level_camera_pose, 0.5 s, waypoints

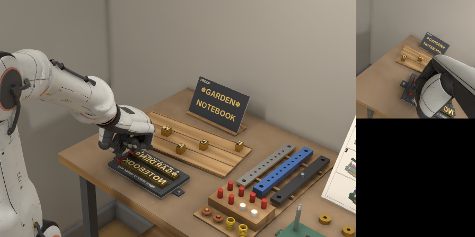R -127 825 1185, -9 99 14, 65 -5 76, 0, tips 30 62 114, 25 62 175, 9 62 106, -14 57 94, -32 55 85. Base. Camera 870, 1 52 86, 100 -3 0
R468706546491599514565495576000t500500500i500500500m500500500r500500500l500500500 B500500500

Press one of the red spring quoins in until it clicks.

R468707546492599511566497575000t500501500i499508503
